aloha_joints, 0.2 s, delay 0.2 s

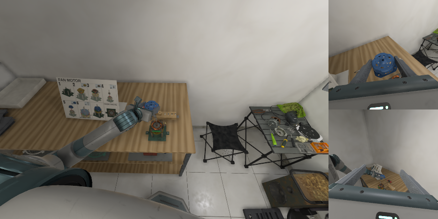R joints 21 39 36 125 -60 88 -4, 442 -312 1435, 35 93 -7, 89 -36 -27, 128. L joints 8 39 -30 133 2 -70 -136, 583 234 1069, 84 -10 -54, -11 -99 0, 82. Torso joints 923. Base. Head 16 51. Camera 127 20 1643, 61 18 -77, 28 -96 0
[0.138, 0.675, -0.531, 2.325, 0.031, -1.215, -2.377, 0.64, 0.370, 0.673, 0.626, 2.185, -1.048, 1.529, -0.066, 1.00, 0.923, 0.000, 0.000, 0.000, 0.283, 0.883]

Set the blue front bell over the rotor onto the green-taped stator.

[0.054, 0.528, -0.622, 2.426, -0.220, -1.379, -2.354, 0.56, 0.372, 0.673, 0.623, 2.184, -1.050, 1.528, -0.066, 1.00, 0.923, 0.000, 0.000, 0.000, 0.285, 0.883]
